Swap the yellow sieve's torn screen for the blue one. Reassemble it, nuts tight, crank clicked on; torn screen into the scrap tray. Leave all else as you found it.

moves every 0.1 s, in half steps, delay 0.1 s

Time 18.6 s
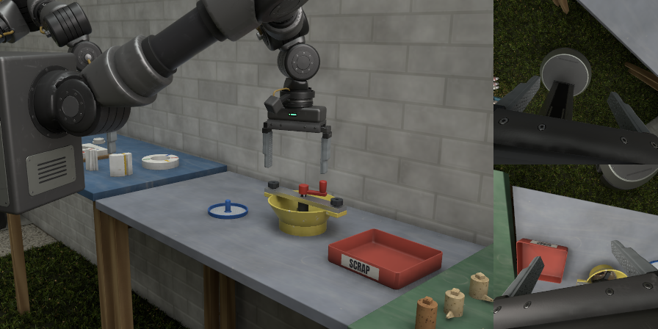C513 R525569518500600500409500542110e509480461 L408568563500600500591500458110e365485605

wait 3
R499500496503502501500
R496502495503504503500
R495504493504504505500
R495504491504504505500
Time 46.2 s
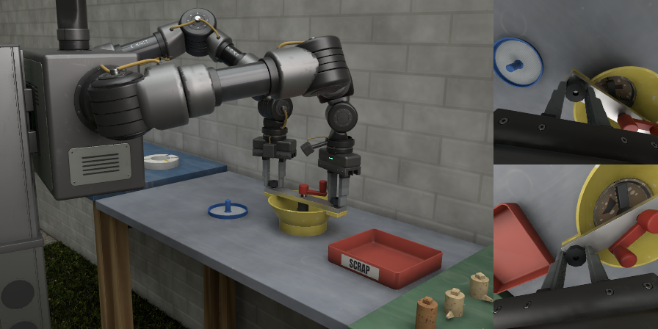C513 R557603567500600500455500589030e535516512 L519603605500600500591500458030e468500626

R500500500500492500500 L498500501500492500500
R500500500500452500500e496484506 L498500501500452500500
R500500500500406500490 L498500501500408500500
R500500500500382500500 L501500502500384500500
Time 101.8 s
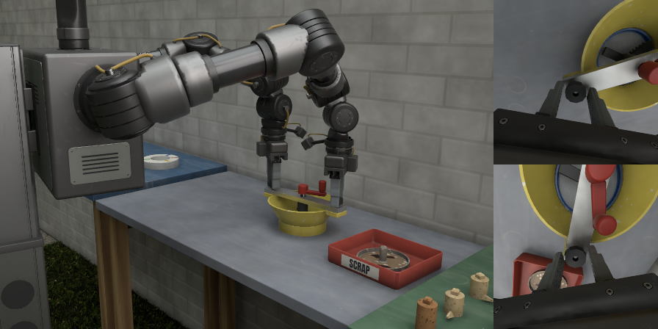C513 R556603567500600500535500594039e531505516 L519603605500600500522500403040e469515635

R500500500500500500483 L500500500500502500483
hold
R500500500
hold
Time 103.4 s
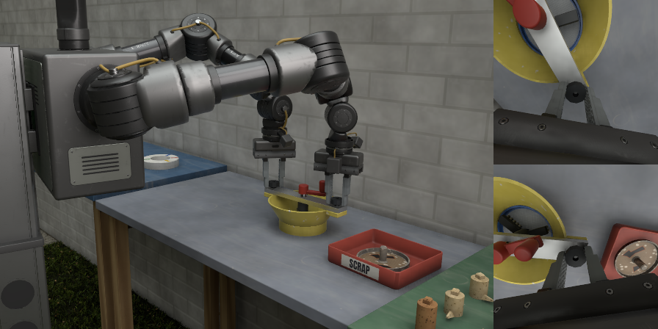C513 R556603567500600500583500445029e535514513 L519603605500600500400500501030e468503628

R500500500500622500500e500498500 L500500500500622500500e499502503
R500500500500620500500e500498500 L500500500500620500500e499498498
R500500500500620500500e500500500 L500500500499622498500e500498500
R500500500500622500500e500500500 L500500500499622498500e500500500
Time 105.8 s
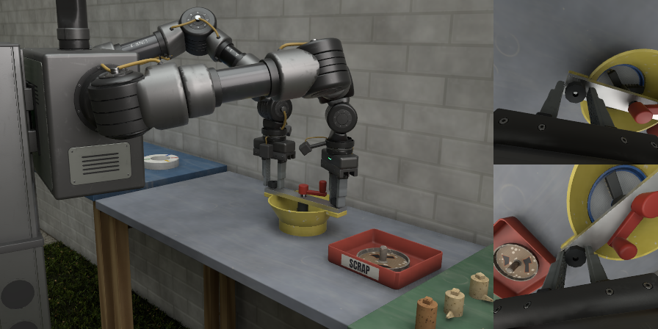C513 R556603567500600500473500596037e535517512 L519603605500600500575500434040e468500625

R500500500500496500500 L498500501500496500500
R500500500500460500500 L498500501500460500500
R500500500500416500500e494478507 L500500500500414500500
R500498500500388500500 L500500500500386500500
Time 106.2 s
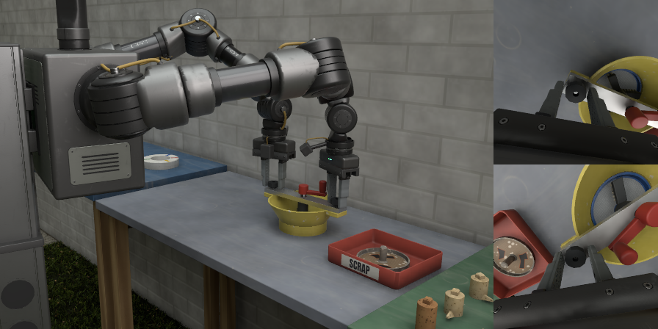C513 R556603567500600500455500589039e535516512 L519603605500600500586500450040e468500626

R500498500500382500500 L499500503500382500500
R500498500500380500500e491472510 L498500501500380500500
R500500500500380500500 L500500500500380500500
R500500500500380500500 L500500500500380500500
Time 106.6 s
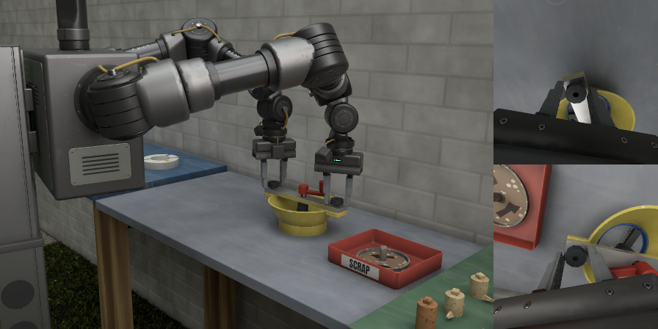C513 R556603567500600500403500525039e534511514 L519603605500600500595500533040e469506630

R500500500500380500500e497492503 L500500500500380500500
R499500498500378500500e500500500 L500500500500380500500
R499500498500378500500e501504497 L500500500500378500500e500518511
R500500500500380500500e502502499 L499500498500380500500e499508503
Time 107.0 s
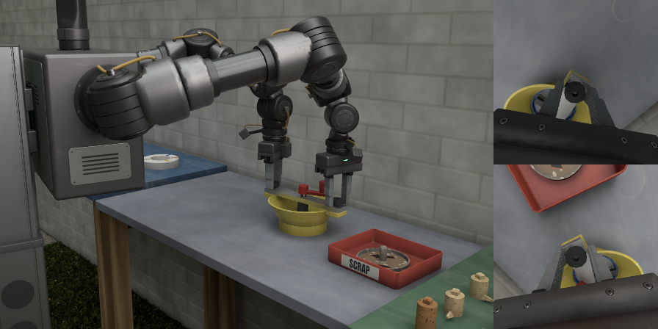C513 R557603566500600500419500441039e533508515 L519603605500600500536500593040e469512633

R500500500500380500500e500500500 L499498498500380500500e500500500
R498500501500378500500e500500500 L499500498500380500500e500500500
R498498501500378500500e500502500 L500500500500380500500e500500500
R500500500500380500500 L500500500500380500500e500500500
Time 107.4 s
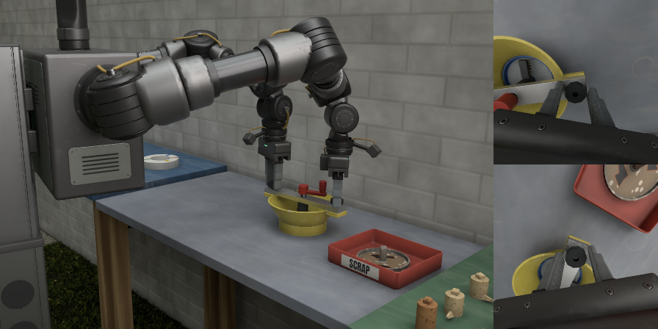C513 R556603567500600500492500400039e533508515 L519603605500600500453500588040e469513634

R502500499500380500500e499498498 L500500500500378500500e500502500
R500498500502380499500e503504497 L500498500500380500500e500498500
R500500500500380500500e502504495 L498500501500378500500e500500500
R500500500500378500500e500498500 L500500500500378500500e500500500
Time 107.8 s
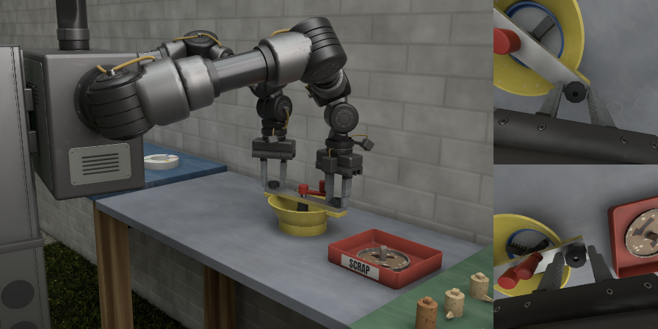C513 R557603567500600500571500430039e533508515 L519603605500600500402500520040e469514634

R498500501500380500500e500502500 L500500500500380500500e500498500
R498500501500378500500e501502497 L500498500500378500500e500500500
R500500500500380500500e500500500 L500500500500380500500e500502500
R499500498500380500500e500500500 L500500500498380501500e500498500
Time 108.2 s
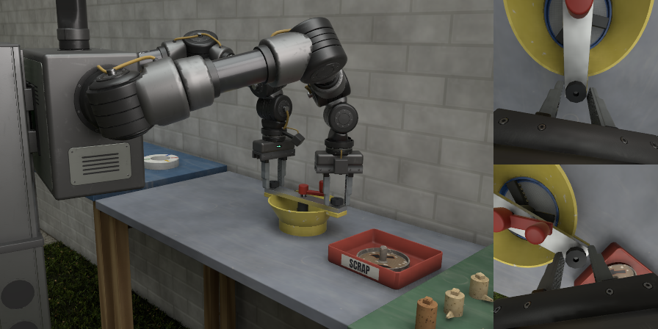C513 R556603567500600500600500509039e533508514 L519603605500600500421500438040e469513634

R500500500500378500500e501502497 L500500500498380501500e500500500
R500500500500378500500 L500498500500378500500e500500500
R500498500500382500500 L498500501500382500500
R498498501500420500500 L498500501500418500500
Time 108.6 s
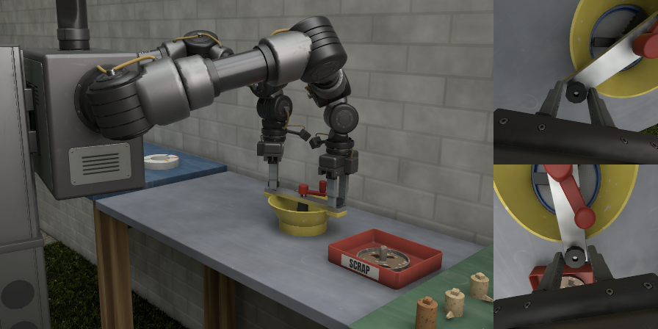C513 R557603567500600500558500582039e533508514 L519603605500600500496500400040e469514634

R500498500500464500500
R500500500 L500500500500492500500
L501500497500500500500
R500500500500502500483 L499500498500500500483
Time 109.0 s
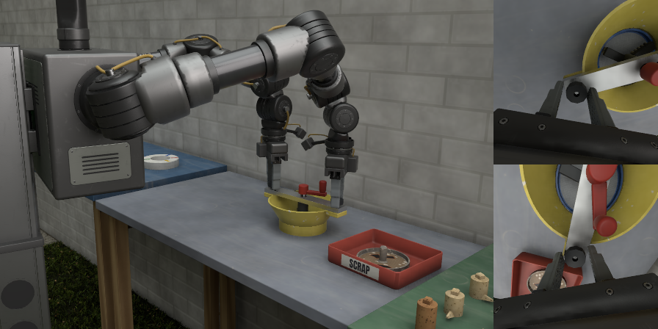C513 R556603567500600500534500594039e532505515 L519603605500600500523500403040e469516635

hold
hold
hold
R500500500500502500500 L501498502500504500500
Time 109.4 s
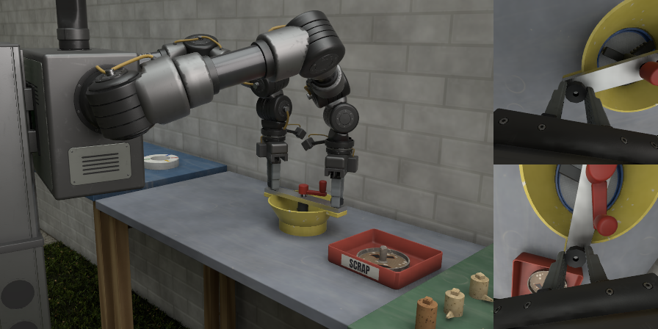C513 R557603567500600500535500594029e532505515 L519603605500600500523500403030e469516635

R500500500500538500500 L501498502500540500500e500484494
R500500500500586500500 L500500500500586500500
R500500500500614500490 L499500498500614500490
R500500500500620500500 L499500498500620500500e499466485
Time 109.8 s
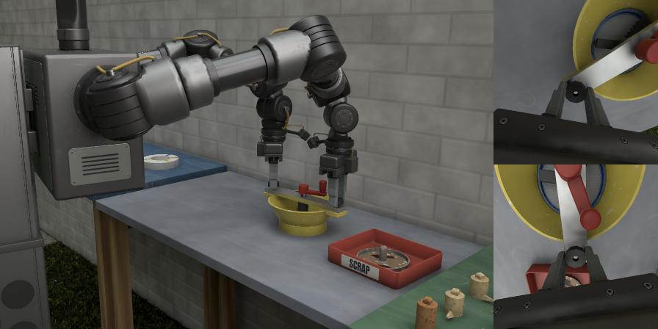C513 R556603567500600500568500573029e532507515 L519603605500600500483500401030e469513634

R500500500500620500500 L499500498500620500500
R500500500500620500500 L500500500500620500500
R500500500500620500500 L500500500500620500500
R498500501500622500500e503512497 L500500500500622500500
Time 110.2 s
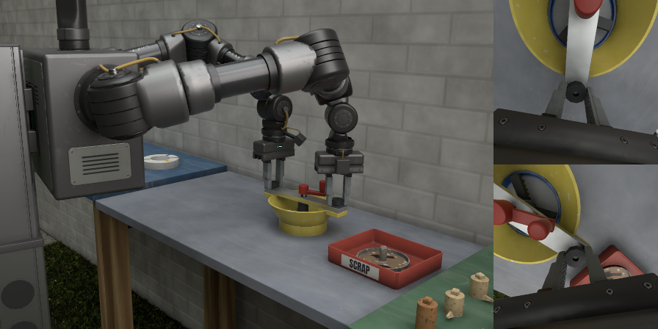C513 R557603567500600500600500495029e534513513 L519603605500600500414500450030e469507631

R500500500500620500500e500500500 L499500498500620500500e499482487
R500500500500620500500e498496501 L499500498500620500500e499492496
R500500500500620500500e500500500 L500500500500620500500e499496498
R498500501500620500500e500500500 L500500500500620500500e498498501
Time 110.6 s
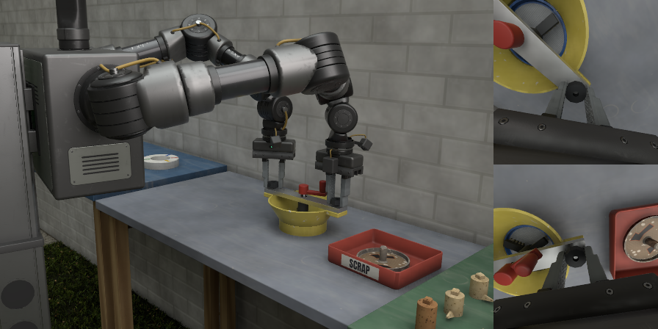C513 R557603567500600500561500421029e535514513 L519603605500600500406500533030e469504628

R500500500500622500500e502504499 L500500500500622500500e499502503
R500500500500620500500e500500500 L500500500500620500500e498502505
R500500500500620500500e500498500 L498500501500620500500e498498501
R500500500500622500500e500500500 L498500501500622500500e498496501
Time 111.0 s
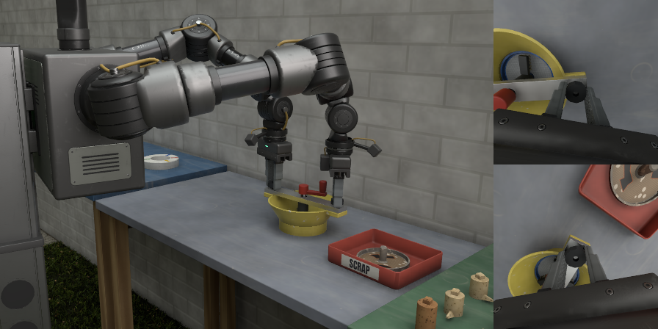C513 R557603567500600500479500402029e535515513 L519604605500600500464500593030e469504628

R500500500500622500500e500500500 L498500501500622500500e499498503
R499500498500620500500e502502499 L499500503500620500500e498502505
R499500498500622500500e500502500 L499500503500620500500e499500503
R500500500500622500500e500498500 L499500503500620500500e498496501
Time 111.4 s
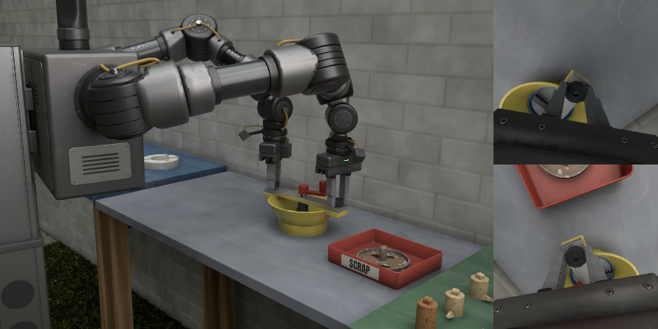C513 R556603567500600500411500453029e535515513 L519604605500600500549500587030e469504628

R500500500500620500500e500502500 L498500501500620500500e499498503
R500500500500620500500e500500500 L499500503500622500500e500502504
R500500500500620500500e500502500 L499500503500620500500e499500503
R500500500500620500500e500502500 L501500502500620500500e500500500
